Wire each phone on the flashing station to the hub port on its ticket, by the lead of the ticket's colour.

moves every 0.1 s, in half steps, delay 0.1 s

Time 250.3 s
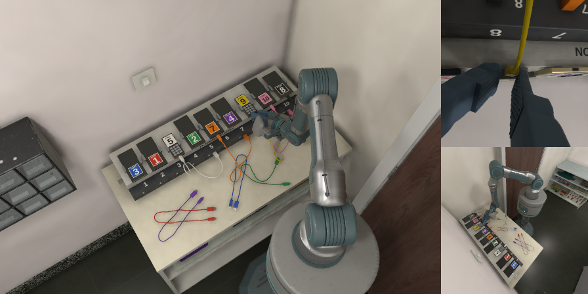C561 R518873494437545563423470444017e560749439

R517478490493504498500
R532468475484512494500
R542468458473520492500
R546476436462526490500
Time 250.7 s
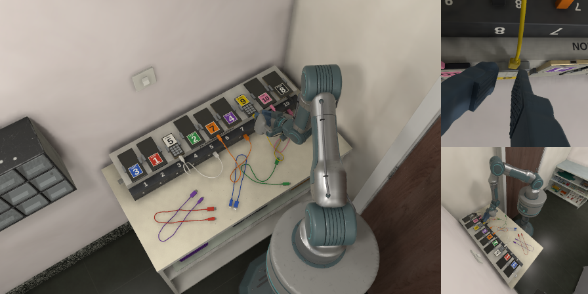C561 R522869491442552562419468451020e561743436

R546492418453530488500
R544504408450532487500
R543506403447532487500
R543508399446530488500
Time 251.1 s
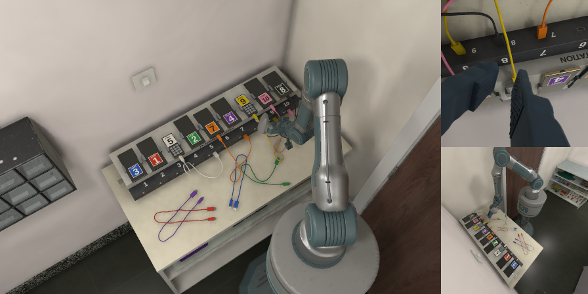C561 R532868474459575552409464480020e560727428

R543508400445528490500
R539514408448526491500
R535520419450524492500
R528536436457520494500
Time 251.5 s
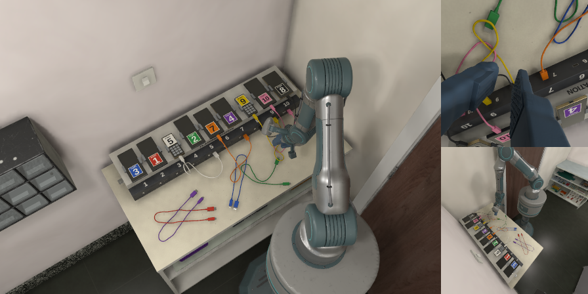C561 R540871456472592528406468511020e559717421

R520552458464516497500
R510554477473510498500
R504542488484506498500
R499522492493502499500
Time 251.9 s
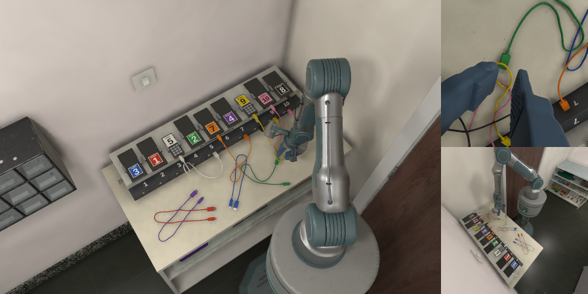C561 R544880448476597508407475527020e560722425

hold
hold
hold
R498502496
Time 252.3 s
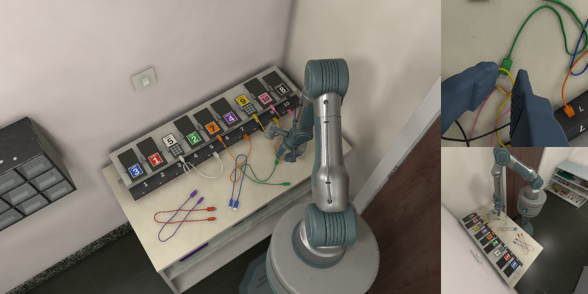C561 R543882448477597507407476528020e560725427

R497514497500502500500
R491528495500504500500
R487546495500506500500
R484558494500508500500
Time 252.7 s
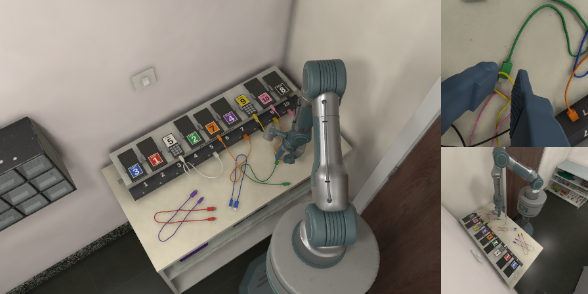C561 R542887448477597507408476530020e559728428

R484560494
R486552498502504499500
R490538498
R495526498
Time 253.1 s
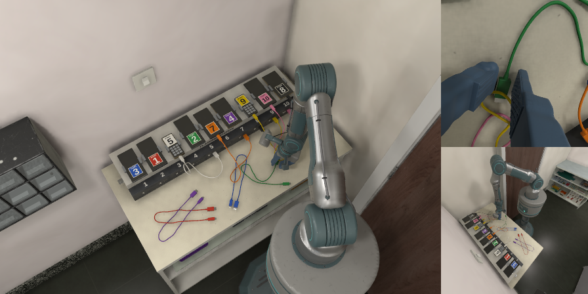C561 R539899447477597508409476534020e556739434

R502512504
R504502509
R506498513
R504500513
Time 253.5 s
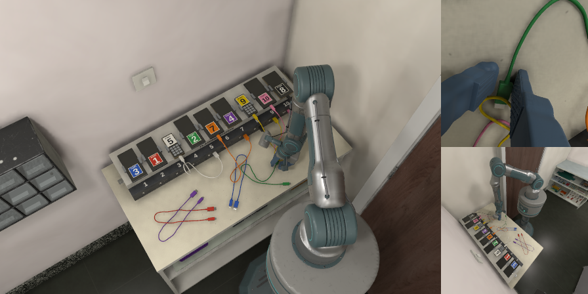C561 R540901449477597508409476534020e555743436

R504500507
R502500504
R501502502501500502496
R500502500
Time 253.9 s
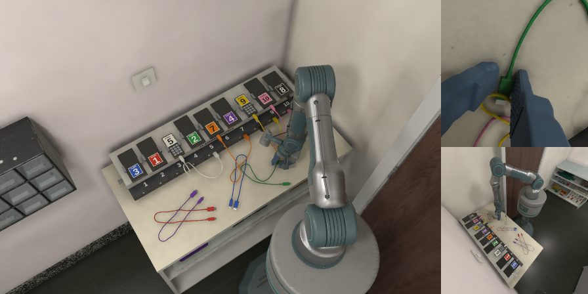C561 R541901450478597508409476534019e556743436

R500502500501500502493
R498504501
R498504501502500499493
hold
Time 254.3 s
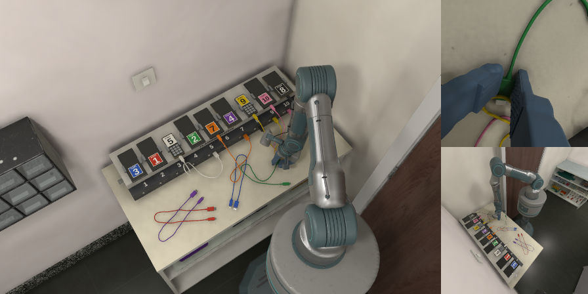C561 R541901450477597508409476534014e557743436

hold
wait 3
R498502501
R498498501
R498490501
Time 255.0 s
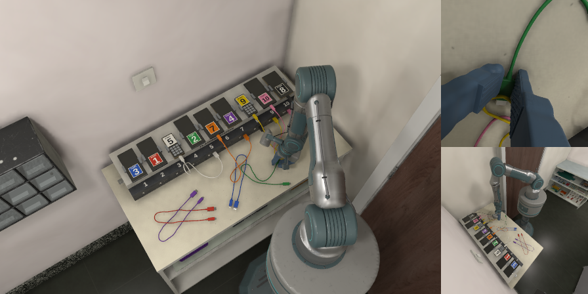C561 R541901450477597508409476534014e556743436

R499480498
R500472496
R500468496
R500474496
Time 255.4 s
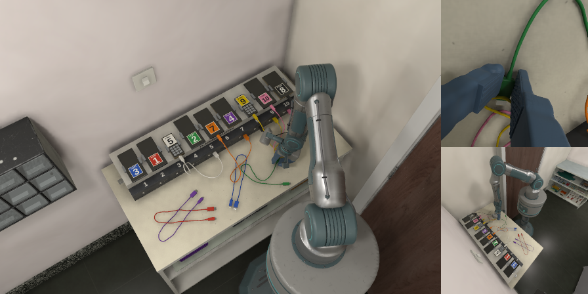C561 R541898450477597508409476534014e556740435

hold
hold
hold
hold
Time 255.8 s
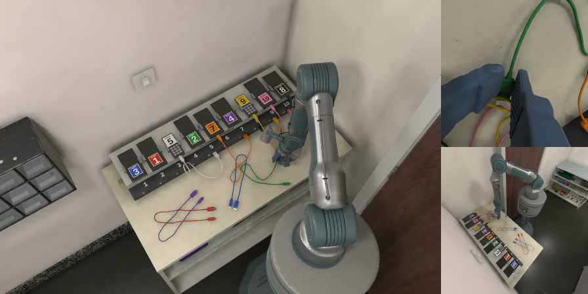C561 R541895450477597508409476534014e556737434

R495488489501492497500
R487478479502482490500
R476470463500466482500
R464468446499454477500
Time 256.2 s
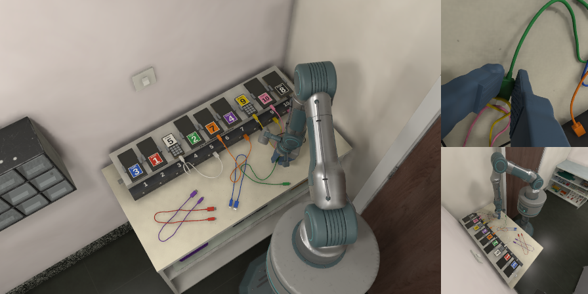C561 R539893448481598507406480526014e554735432

R459464440500444473500
R461462439500442471500
R468450446500442472500
R475438453502442472500
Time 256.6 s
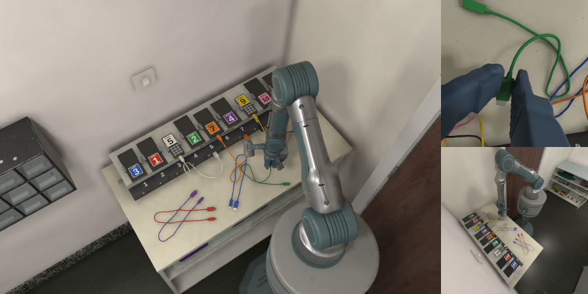C561 R531885437498600503401499487014e539726424

R481424460501442472500
R485414468503442472500
R488402474502444472500
R488394481500446474500
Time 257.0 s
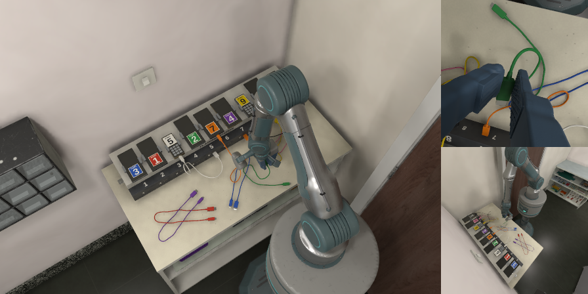C561 R527868431516598509417518448014e528713408

R488390483496452476500
R489388483495454477500
R489388483492458481500
R489388483489462483500
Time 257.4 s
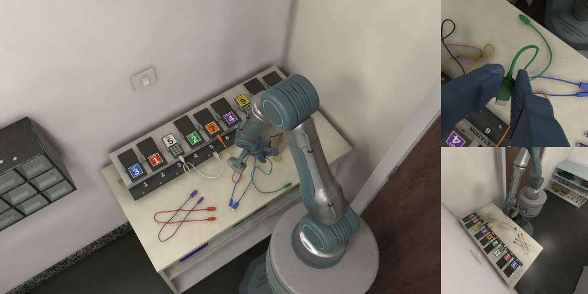C561 R524846428528595515444529422014e529698389

R488388484486464487500
R489388486484466490500
R490388485483470494500
R489388485478472499500
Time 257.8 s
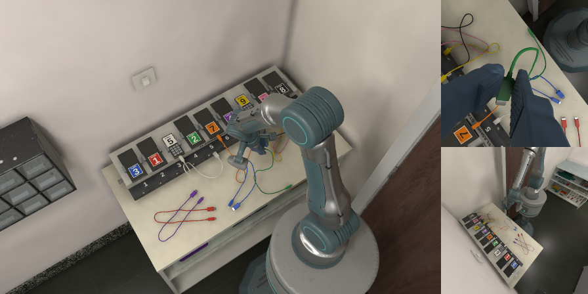C561 R522823425532594514469524408014e538688372

R489388484476472503500
R489388486475472506500
R490388488474472511500
R488388487472470516500
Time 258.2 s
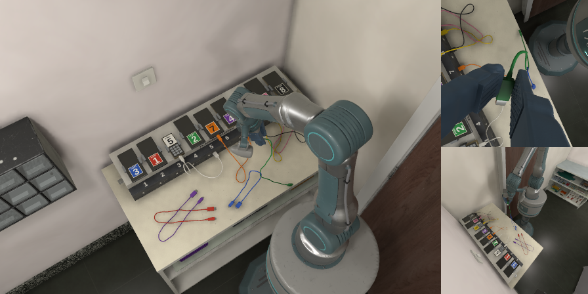C561 R519800421527596505489508401014e550683359

R489388487472468521500
R487388484475468523500
R488398486478468524500
R491412489481472523500
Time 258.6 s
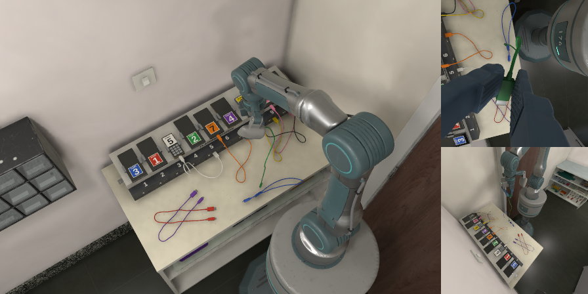C561 R516777418514599491512489401014e558681351

R493436493486478518500
R494458497490486513500
R498478498
hold
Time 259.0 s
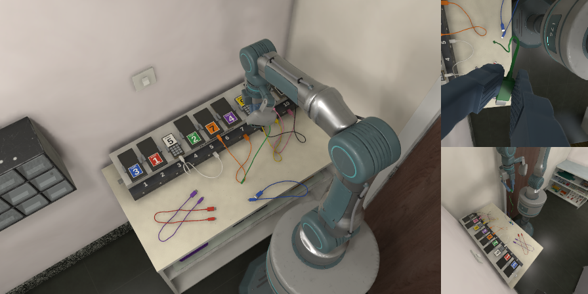C561 R515766417504598483528483406014e560681348

R502498498500500500500
hold
hold
hold
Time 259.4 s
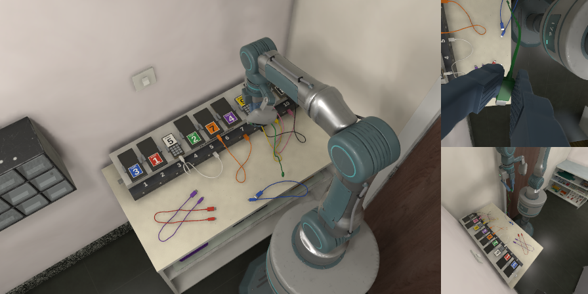C561 R515766417504598483528482406014e560681348

hold
hold
R502498498
hold
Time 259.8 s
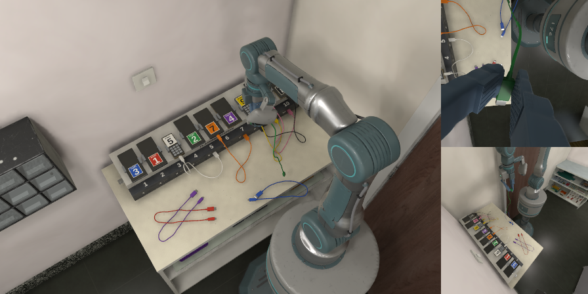C561 R515766417504598483528482406014e560681348

R502498498
hold
hold
hold
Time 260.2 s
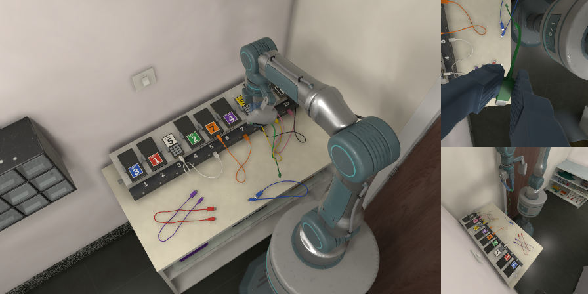C561 R515766417504598483528482406014e560681348

hold
hold
hold
hold
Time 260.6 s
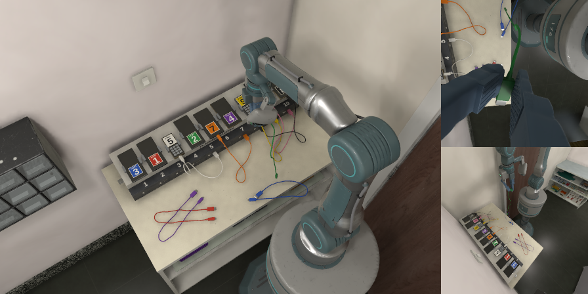C561 R515766417504598483528482406014e560681348

hold
hold
hold
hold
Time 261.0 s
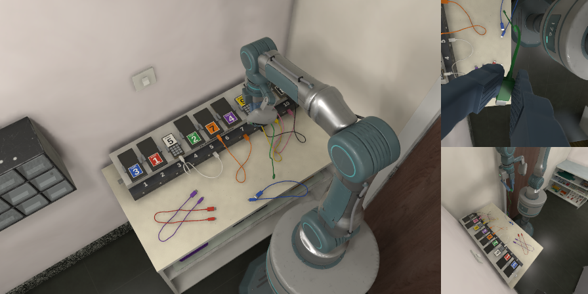C561 R515766417504598483528482406014e560681348

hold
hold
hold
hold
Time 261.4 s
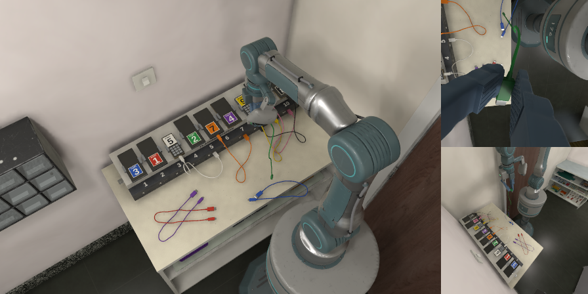C561 R515766417504598483528482406014e560681348

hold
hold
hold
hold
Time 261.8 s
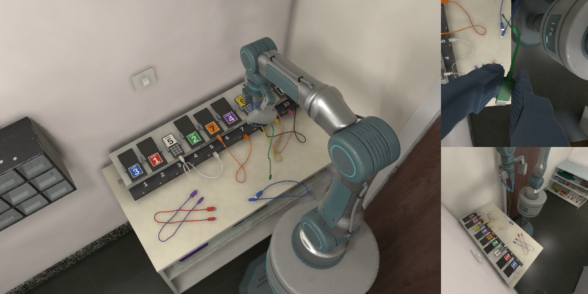C561 R515766417504598483528482406014e560681348

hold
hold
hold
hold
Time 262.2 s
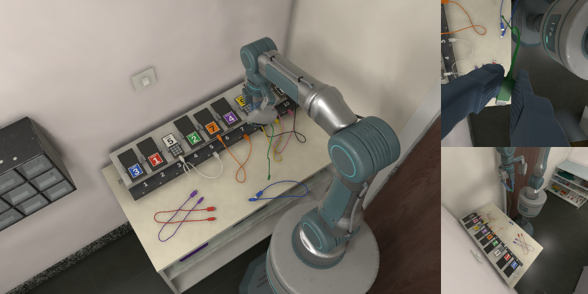C561 R515766417504598483528482406014e560681348

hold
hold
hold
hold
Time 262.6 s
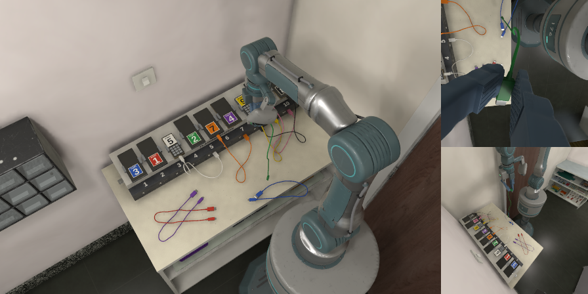C561 R515766417504598483528482406014e560681348

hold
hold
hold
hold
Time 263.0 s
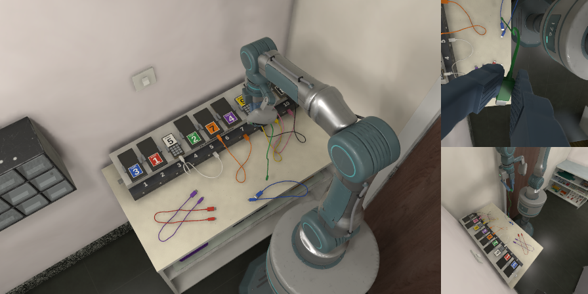C561 R515766417504598483528482406014e560681348

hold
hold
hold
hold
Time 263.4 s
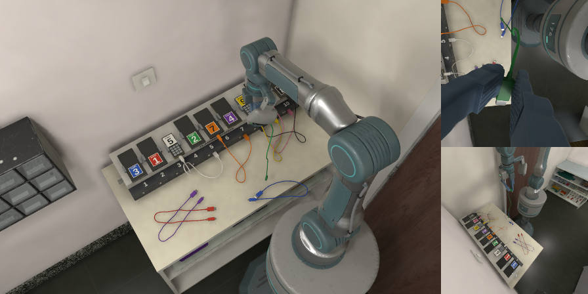C561 R515766417504598483528482406014e560681348

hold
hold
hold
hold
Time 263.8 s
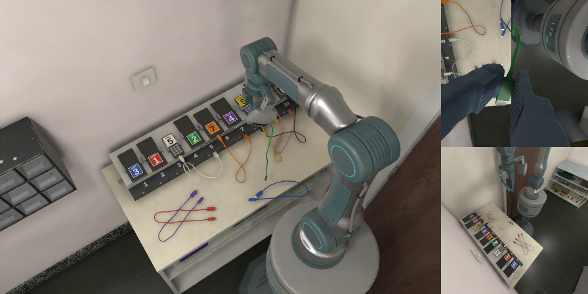C561 R515766417504598483528482406014e560681348

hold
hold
R495498493
R488500487
R479502481500498500500
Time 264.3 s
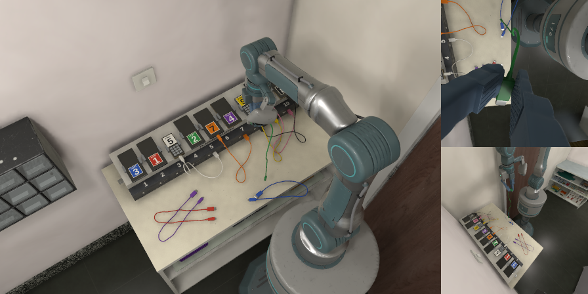C561 R515766417504598483528482406014e560681348

R472502478
R465502472500498502500
R458504466500498502500
R452504460
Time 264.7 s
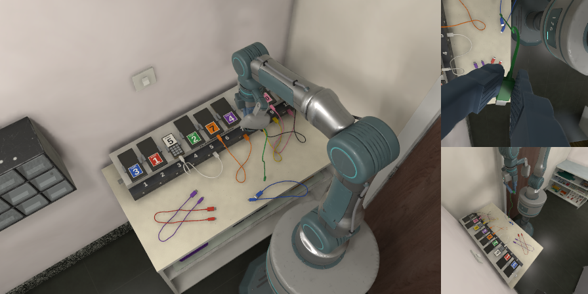C561 R509767413504598483529482406014e560681348

R442506456500496502500
R435508452500496502500
R428508448500496502500
R422508441500496502500
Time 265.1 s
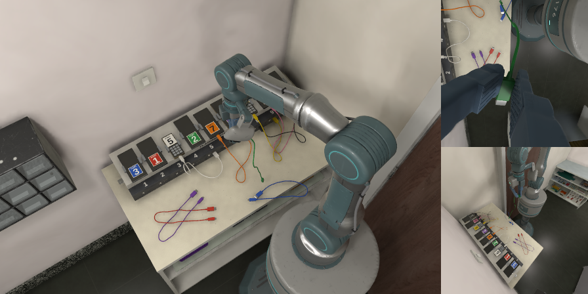C561 R497768404505598483532483407014e558681348

R417510437500496502500
R414510436499496502500
R412510434498494501500
R413510434
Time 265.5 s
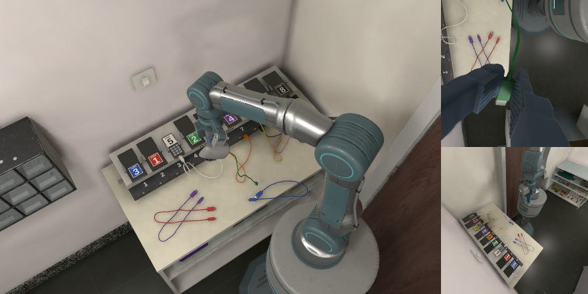C561 R480771392505599484534483408014e552681350

R413510435499496502500
R413508436499496502500
R413508435499494504500
R413510436
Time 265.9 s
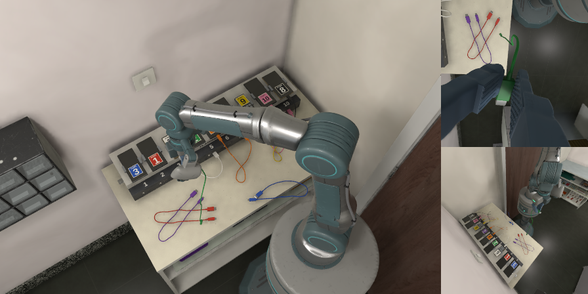C561 R461773379506599484537483409014e542683352

R415510438499496502500
R421508441499496502500
R428508445497496501500
R437506452497496501500
